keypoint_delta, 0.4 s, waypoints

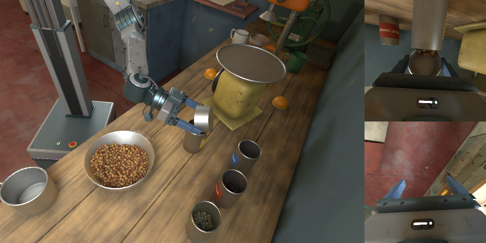R -866 352 271, 0 100 0, 100 0 0, 110. L 109 444 428, 93 28 -24, 25 1 97, 82. Camera 576, 9 73 68, 99 -12 0

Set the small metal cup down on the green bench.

R500500500500500500500500500 L489527502508452492511453504
